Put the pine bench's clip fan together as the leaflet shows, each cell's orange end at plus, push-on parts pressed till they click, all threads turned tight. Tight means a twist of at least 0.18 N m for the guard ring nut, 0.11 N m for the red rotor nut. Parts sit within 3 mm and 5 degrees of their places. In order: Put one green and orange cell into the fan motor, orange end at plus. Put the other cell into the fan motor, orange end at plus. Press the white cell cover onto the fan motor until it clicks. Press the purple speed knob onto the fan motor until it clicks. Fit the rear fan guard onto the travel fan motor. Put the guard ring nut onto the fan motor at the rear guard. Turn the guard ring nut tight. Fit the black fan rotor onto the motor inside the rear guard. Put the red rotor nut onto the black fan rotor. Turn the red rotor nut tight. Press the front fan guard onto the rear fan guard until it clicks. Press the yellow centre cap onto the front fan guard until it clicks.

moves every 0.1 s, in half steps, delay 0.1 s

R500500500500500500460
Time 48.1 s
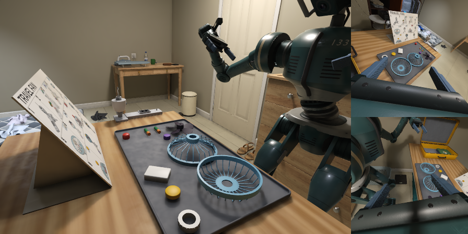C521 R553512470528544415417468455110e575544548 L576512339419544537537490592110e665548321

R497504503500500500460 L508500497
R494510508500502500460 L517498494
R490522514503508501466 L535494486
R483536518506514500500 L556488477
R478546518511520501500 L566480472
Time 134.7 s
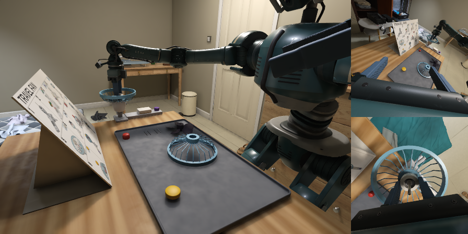C521 R432562474501600500510500599045e503518494 L533506314427544552554491584110e612546288

R498500501503612501500
R498500501503612501500e498512494
R498500501500612500500
R498500501500612500500
R498500501502612499500
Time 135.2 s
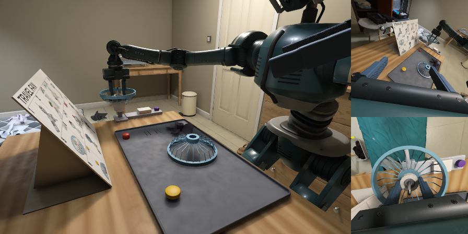C521 R432563474500600499590500543045e503520493 L533506314427544552554491584110e612546288

R498500501502612499500
R498500501500612500500
R498500501500614500500
R498500501500614500500
R498500501500604500500
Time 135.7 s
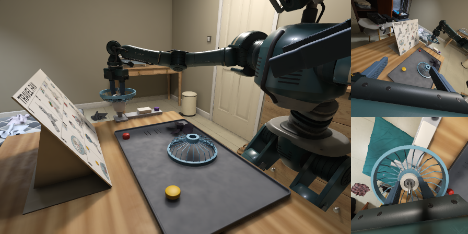C521 R432563474500600500583500444045e503522493 L533506314427544552554491584110e612546288

R498500501500566500500
R498500501500526500500
hold
hold
R498500501500454500510
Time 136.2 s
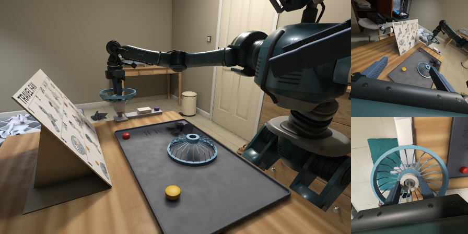C521 R432563474501600500555500416045e503522492 L533506314427544552554491584110e612546288

R498500501500408500509
R498500501500388500500
R498500501500388500500
R498500501500386500500
R498500501500386500500
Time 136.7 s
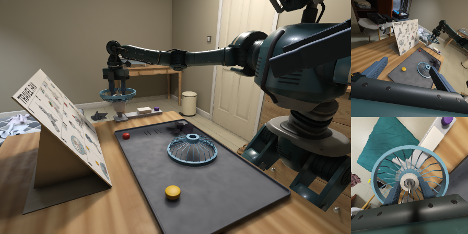C521 R432563474500600500599500484051e503521493 L533506314427544552554491584110e612546288

R500500500500388500500
R502500499500388500500
R500500500500388500500
R500500500500388500500
R500500500500388500500
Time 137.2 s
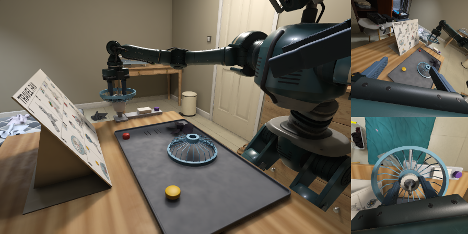C521 R432563474500600500564500577054e503520494 L533506314427544552554491584110e612546288

R500500500499390498500
R500500500499390498500
R500500500500388500500
R500500500500388500500
R500500500498388501500
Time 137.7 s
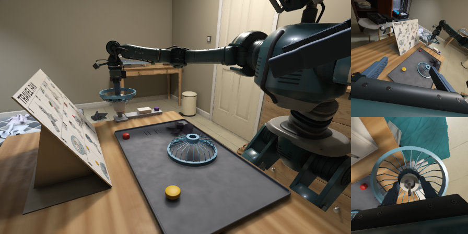C521 R432563474501600500468500595054e503518494 L533506314427544552554491584110e612546288

R500500500498388501500
R501500502500390500500
R502500499500390500500
R500500500500388500500
R500500500500388500500
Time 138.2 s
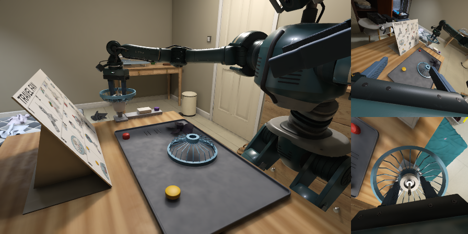C521 R432563474500600500402500522054e503517494 L533506314427544552554491584110e612546288

R500500500500390500500
R500500500500388500500
R500500500500388500500
R500500500500390500500
R500500500500390500500
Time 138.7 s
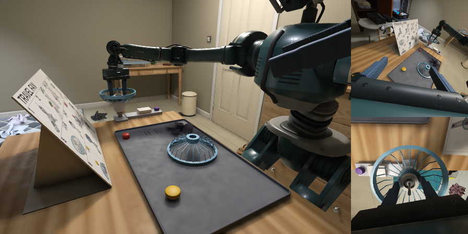C521 R432563474500600500431500428054e504516495 L533506314427544552554491584110e612546288

R500500500500388500500
R500500500500402500488
R500500500500480500500
R500500500500562500500
R500500500500604500500
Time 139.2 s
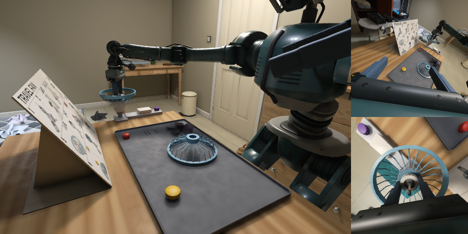C521 R432563474500600500482500402044e504516495 L533506314427544552554491584110e612546288

R500500500500612500500
R500500500500612500497
R500500500500612500500
R500500500500612500500
R500500500500612500500
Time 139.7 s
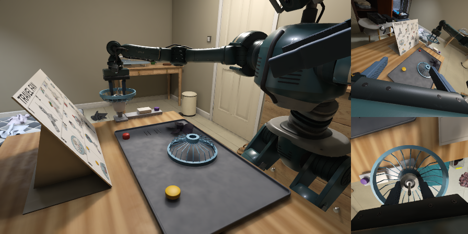C521 R432563474500600500407500464044e504516495 L533506314427544552554491584110e612546288

R500500500500612500500
R500500500500612500500
R500500500500612500500
R500500500500612500500e498514494
R500500500500612500500
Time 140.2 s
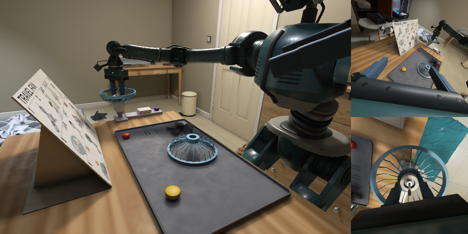C521 R432563474500600500421500561044e504517495 L533506314427544552554491584110e612546288

R500500500500612500500
R500500500500612500500
R500500500500612500500
R500500500500612500500
R500500500500612500500
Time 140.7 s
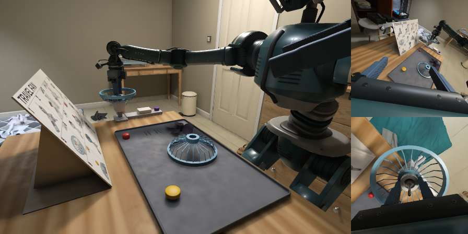C521 R432563474500600500512500599044e503520494 L533506314427544552554491584110e612546288

R500500500500612500500
R500500500500612500500
R500500500500612500500
R500500500500610500500
R500500500500610500500
